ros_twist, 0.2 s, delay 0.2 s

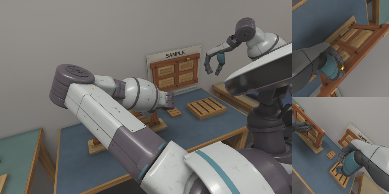R 626 -283 1236, 0 0 -100, 95 31 -1, 20, tips 21 38 154, 34 78 155, 9 78 155. L 778 118 1077, 100 3 1, 0 -33 94, 23, tips 21 -35 153, 34 -79 154, 9 -78 154. Base. Camera -65 369 1610, 82 -28 -50, -37 -93 -9

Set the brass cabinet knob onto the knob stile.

right_twist: {linear: {x: 0.000, y: 0.000, z: 0.000}, angular: {x: 0.00, y: 0.00, z: 0.00}}
right_gripper: {position: 0.020}
right_thumb: {thumb_x: 0.000, thumb_y: 0.000, thumb_z: 0.000}
right_index: {index_x: 0.000, index_y: 0.000, index_z: 0.000}
right_middle: {middle_x: 0.000, middle_y: 0.000, middle_z: 0.000}
left_twist: {linear: {x: 0.000, y: 0.000, z: 0.000}, angular: {x: 0.00, y: 0.00, z: 0.00}}
left_gripper: {position: 0.028}
left_thumb: {thumb_x: -0.001, thumb_y: 0.012, thumb_z: 0.001}
left_index: {index_x: 0.001, index_y: -0.010, index_z: 0.002}
left_middle: {middle_x: 0.000, middle_y: -0.015, middle_z: 0.001}
cmd_vel: {linear: {x: 0.000, y: 0.000}, angular: {z: 0.00}}
